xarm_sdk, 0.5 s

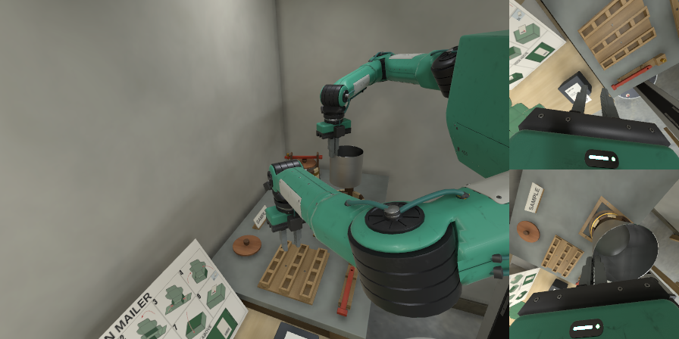R 381 -379 350, 0 0 -100, -94 -34 0, 4. L 570 -32 250, 0 1 -100, -94 -34 -1, 26. Base. Camera 593 553 770, 8 -90 -44, -99 -3 -11
right.set_servo_cartesian([381.5, -379.0, 349.9, -179.7, 0.1, -70.2])
right.set_gripper_position(28)
left.set_servo_cartesian([569.9, -31.7, 250.5, -179.7, 0.3, -70.1])
left.set_gripper_position(202)
base.move(0.0, 0.0, 0.0)

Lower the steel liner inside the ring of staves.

right.set_servo_cartesian([379.1, -380.5, 327.1, -181.8, -0.1, -70.2])
right.set_gripper_position(0)
left.set_servo_cartesian([569.1, -31.7, 250.9, -179.6, 0.3, -70.1])
base.move(0.1, 0.0, 0.0)
